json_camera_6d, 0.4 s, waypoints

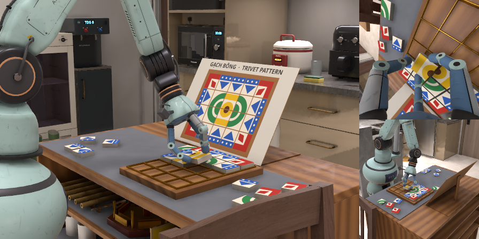R 49 82 1231, 43 89 -13, -47 34 81, 45, tips 0 -26 145, 30 13 146, -30 14 146. Base. Camera 418, 0 -98 -21
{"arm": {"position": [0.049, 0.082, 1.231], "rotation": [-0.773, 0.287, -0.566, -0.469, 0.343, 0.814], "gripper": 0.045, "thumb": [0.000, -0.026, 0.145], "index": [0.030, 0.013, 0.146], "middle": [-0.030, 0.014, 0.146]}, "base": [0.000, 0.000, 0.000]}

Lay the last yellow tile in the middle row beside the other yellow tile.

{"arm": {"position": [0.044, 0.098, 1.238], "rotation": [-0.773, 0.290, -0.565, -0.436, 0.404, 0.804], "gripper": 0.030, "thumb": [0.000, -0.026, 0.145], "index": [0.021, 0.012, 0.144], "middle": [-0.021, 0.012, 0.144]}, "base": [0.000, 0.000, 0.000]}
